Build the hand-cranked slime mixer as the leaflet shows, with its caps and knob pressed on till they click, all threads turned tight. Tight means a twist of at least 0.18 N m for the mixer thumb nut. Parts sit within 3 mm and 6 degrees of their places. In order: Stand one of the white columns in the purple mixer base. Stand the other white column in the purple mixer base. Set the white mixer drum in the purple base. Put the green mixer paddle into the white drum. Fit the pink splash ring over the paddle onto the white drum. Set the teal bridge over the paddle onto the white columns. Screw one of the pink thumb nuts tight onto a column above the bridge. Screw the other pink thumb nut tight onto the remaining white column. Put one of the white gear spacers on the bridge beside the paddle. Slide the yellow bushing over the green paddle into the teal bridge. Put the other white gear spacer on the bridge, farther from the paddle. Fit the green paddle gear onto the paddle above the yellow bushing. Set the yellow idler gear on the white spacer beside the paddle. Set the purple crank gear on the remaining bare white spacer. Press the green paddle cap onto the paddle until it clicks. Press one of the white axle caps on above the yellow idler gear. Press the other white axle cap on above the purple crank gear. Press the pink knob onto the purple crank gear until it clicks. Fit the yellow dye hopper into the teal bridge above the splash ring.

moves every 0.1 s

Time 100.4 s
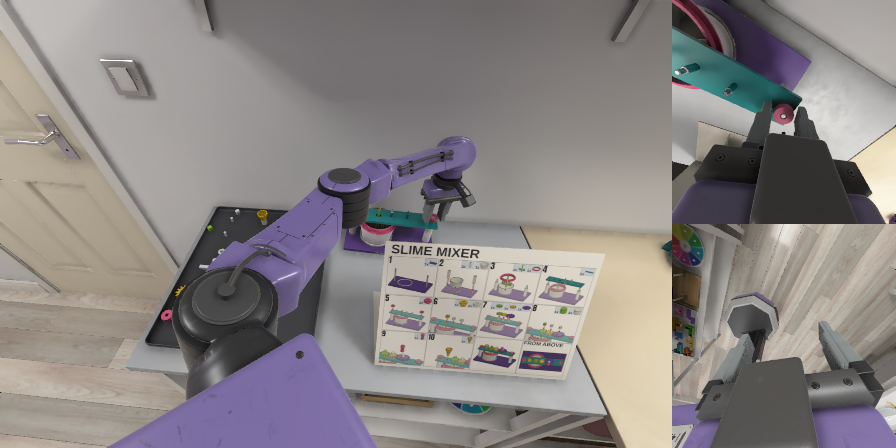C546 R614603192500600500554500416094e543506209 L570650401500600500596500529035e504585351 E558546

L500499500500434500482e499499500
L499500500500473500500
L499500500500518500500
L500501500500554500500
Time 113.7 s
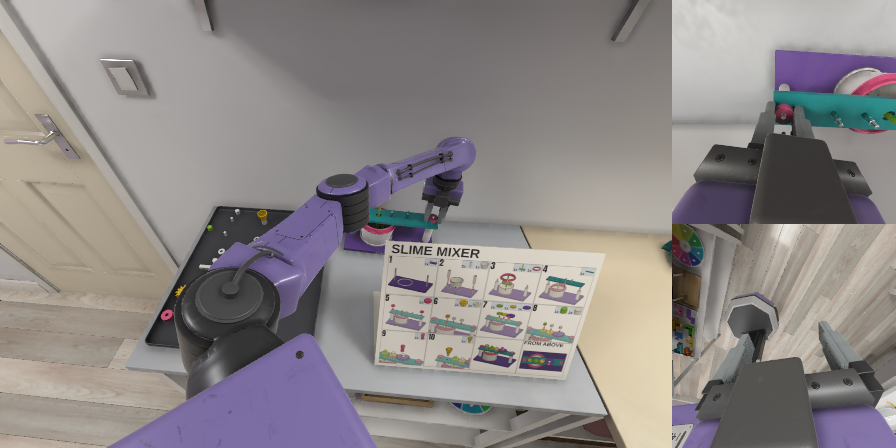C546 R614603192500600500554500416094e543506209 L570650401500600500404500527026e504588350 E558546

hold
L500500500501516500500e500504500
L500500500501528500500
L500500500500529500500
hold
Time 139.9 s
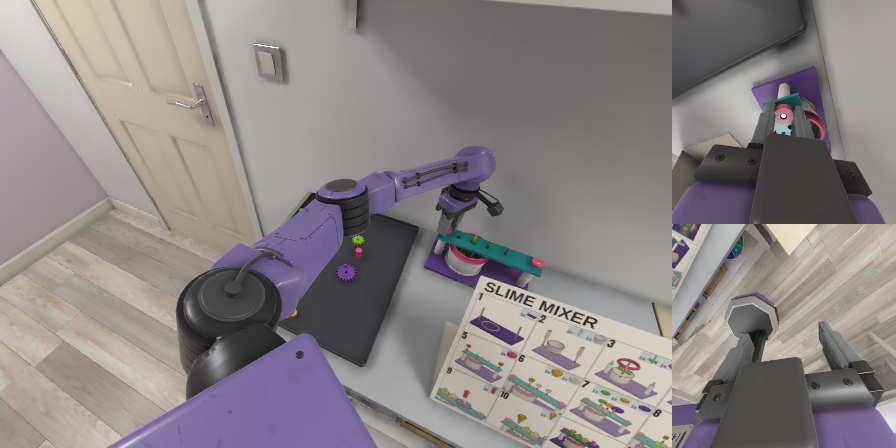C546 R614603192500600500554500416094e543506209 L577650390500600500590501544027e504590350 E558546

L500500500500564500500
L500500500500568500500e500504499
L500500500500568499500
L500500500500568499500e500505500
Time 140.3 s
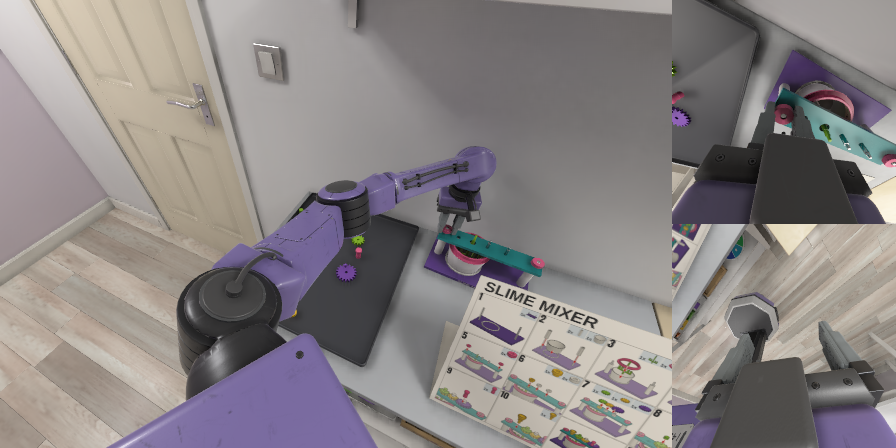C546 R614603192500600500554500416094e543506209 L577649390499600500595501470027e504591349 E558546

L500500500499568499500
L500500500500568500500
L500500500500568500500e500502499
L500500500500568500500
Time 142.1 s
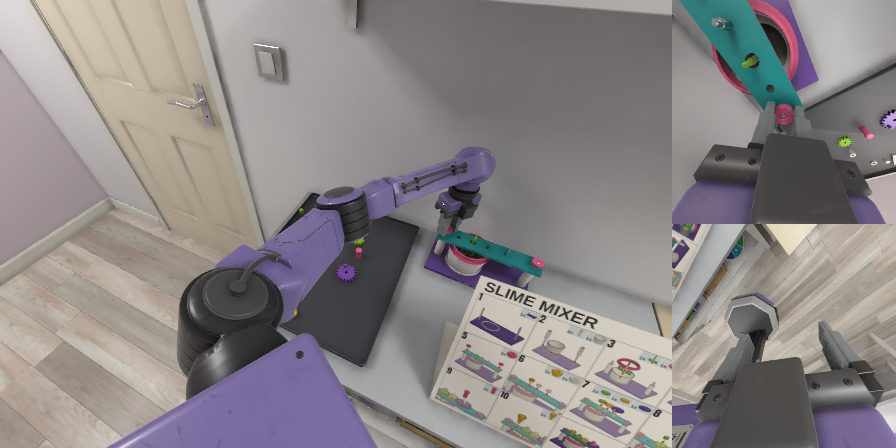C546 R614603192500600500554500416094e543506209 L577650390500600500407500464026e504594349 E558546

L500499500500478500510
L500499500500456500509e501500500
L500500500500438500500
L500501500499433500500
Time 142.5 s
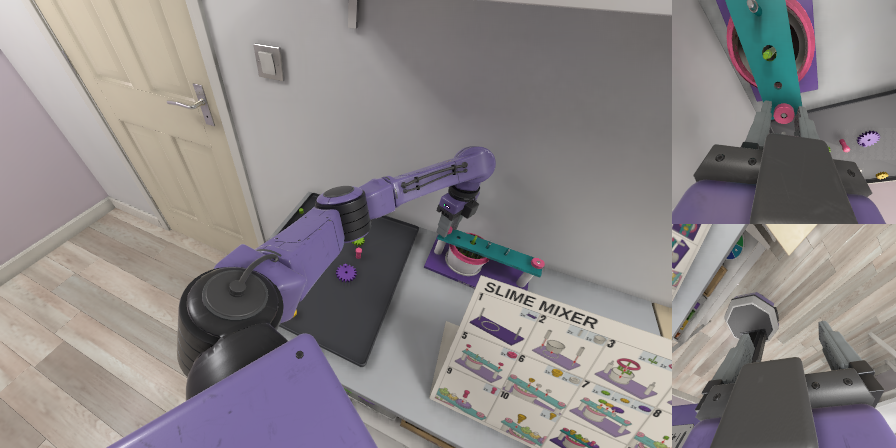C546 R614603192500600500554500416094e543506209 L577649390500600500427500432035e504594349 E558546

L500501500499433500500e501499500
L499500500499432500500
L499500500500432501500
L499500500500432501500e500497501
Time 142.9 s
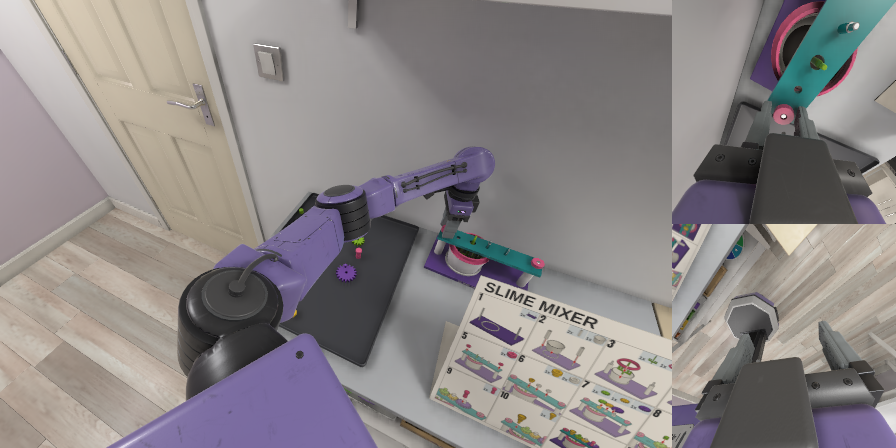C546 R614603192500600500554500416094e543506209 L577650390500600500495500400035e504593349 E558546

L500499500500432501500
L500499499500432500500e500499501
L500499500500432500500
L500500500500432500500e500499500
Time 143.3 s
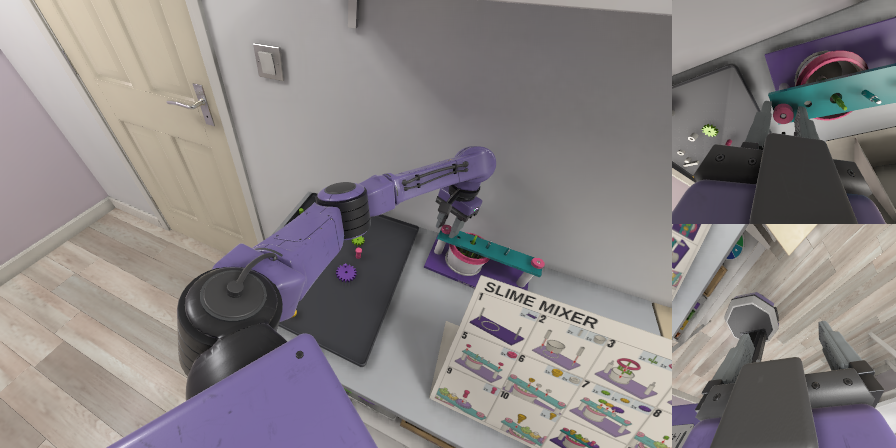C546 R614603192500600500554500416094e543506209 L577649390500600500567500426035e504592349 E558546

L500500500500432500500
L500500500500432500500
L500500500500432500500e500499501
L500500500500432500500
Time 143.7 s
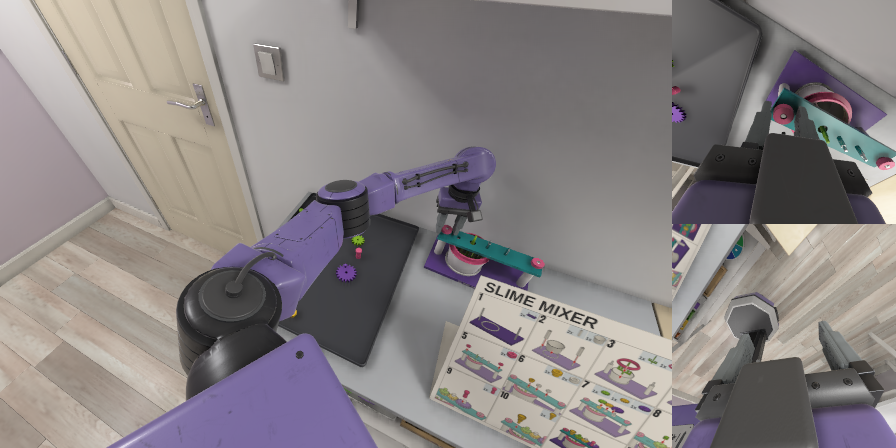C546 R614603192500600500554500416094e543506209 L577650390500600500600500494035e504591349 E558546

L500500500500432500500
L500500500500439500481e500497501
L500500500500475500500
L500500499500517500500e500503499
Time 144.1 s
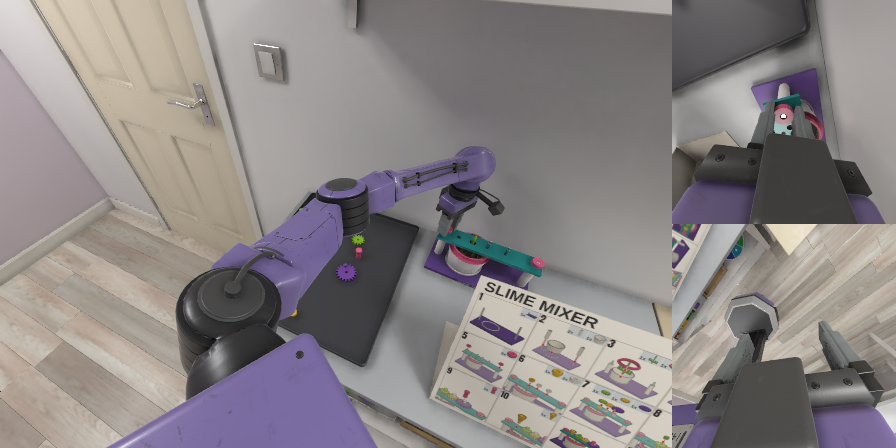C546 R614603192500600500554500416094e543506209 L577650390500600500583500555027e504590350 E558546

L500500499500551500500
L500500499500565500500
L500500499500568500500e501504499
L500500499499568500500
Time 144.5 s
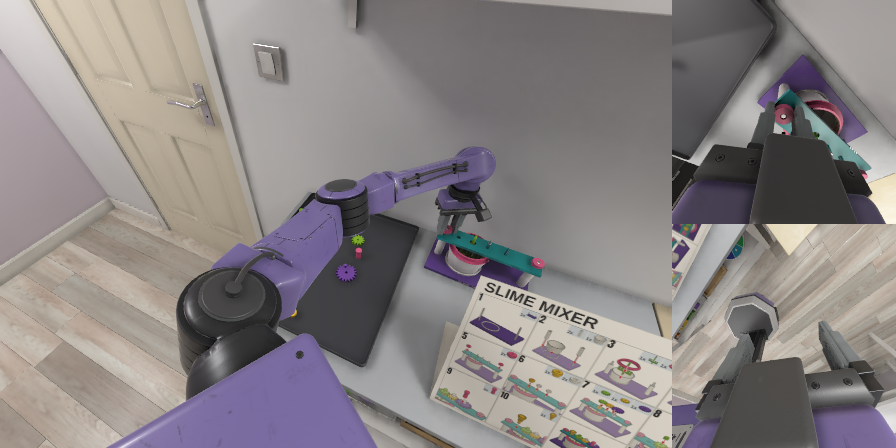C546 R614603192500600500554500416094e543506208 L577650390500600500600500498027e503591349 E558546

L500500499499568500500
L500500499499568500500e501503498
L500500499500568500500
L500500499500568499500
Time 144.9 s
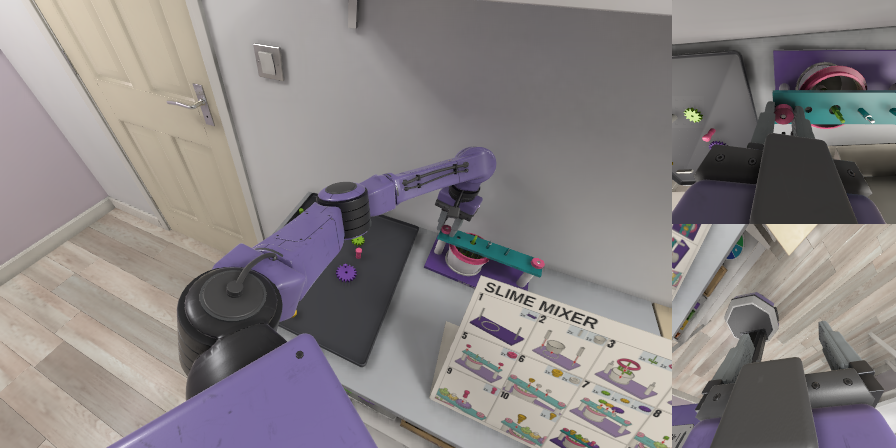C546 R614603192500600500554500416094e543506208 L577650390499600500570500429027e504592349 E558546

L500500500499568499500e500505498
L500500500499568500500
L500500500499568500500
L500500500500568500500
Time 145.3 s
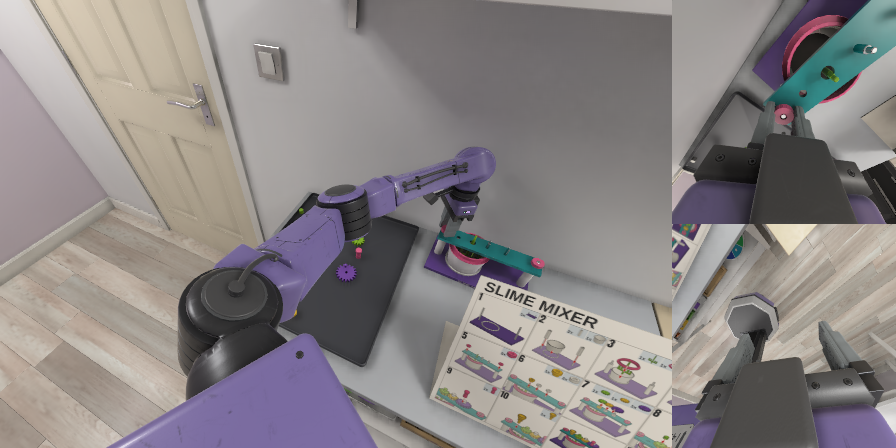C546 R614603192500600500554500416094e544506209 L577650390500600500509500400027e504593349 E558546

L500500500500568500500e500503499
L500500500500568500500
L500500500500568500500
L500500500500565500500e500502499
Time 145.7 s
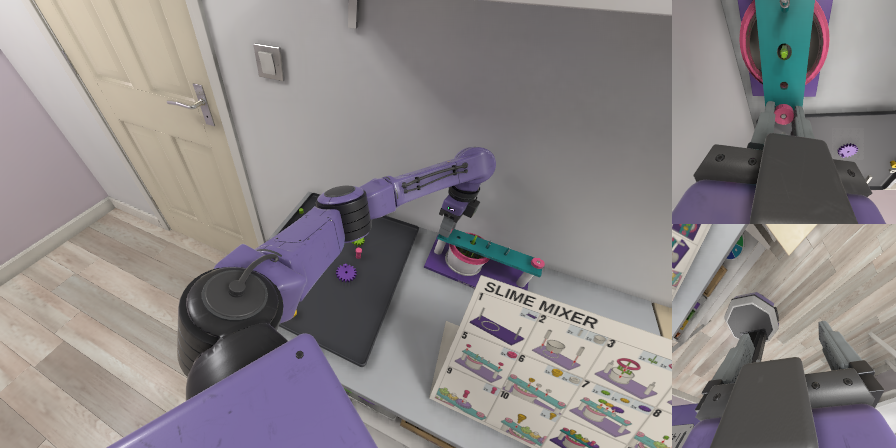C546 R614603192500600500554500416094e543506209 L577650390500600500430500429027e504593349 E558546

L500500500499547500500
hold
L500500500500509500500
L500500500500502500500
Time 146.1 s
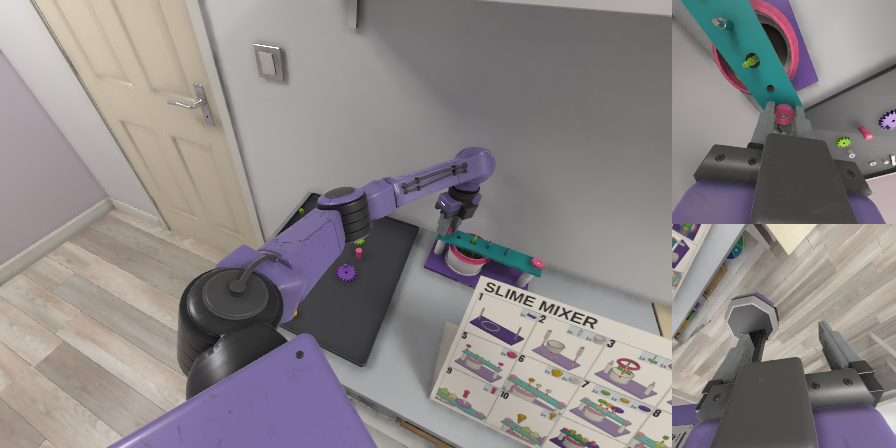C546 R614603192500600500554500416094e544506209 L577650390500600500407500463027e504594348 E558546

hold
hold
L500500500500478500510
L500500500500456500508e500500500
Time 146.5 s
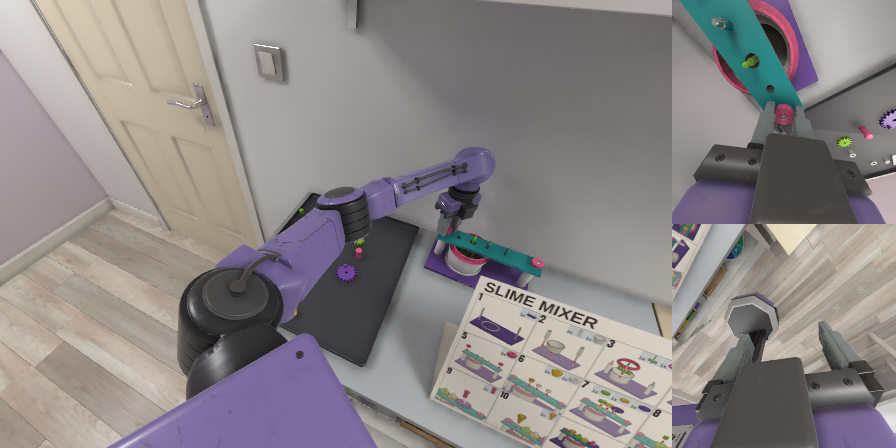C546 R614603192500600500554500416094e544506209 L577650390500600500408500460037e504594348 E558546

L500500500500438500500
L500500500500433500500
L500500500500432500500e500499501
L500499500500432500500
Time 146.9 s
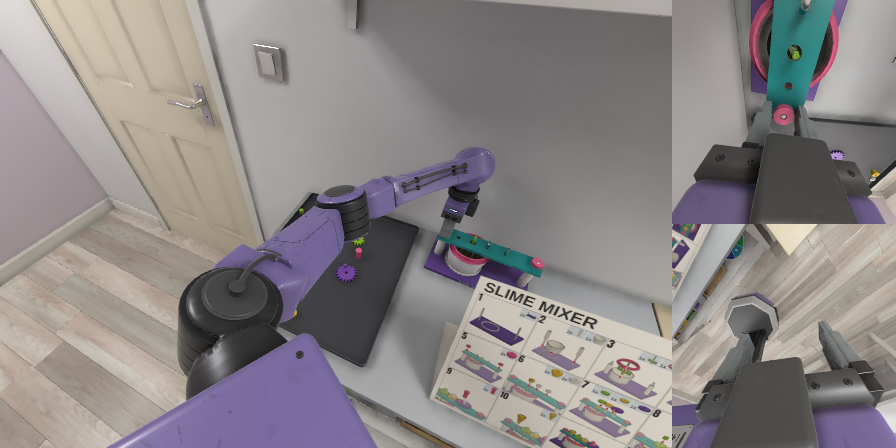C546 R614603192500600500554500416094e544506209 L577650390500600500458500409035e504593349 E558546

L499500500500432500500
L499500500500432501500e501498500
L499500500499432500500
L500499500499432500500
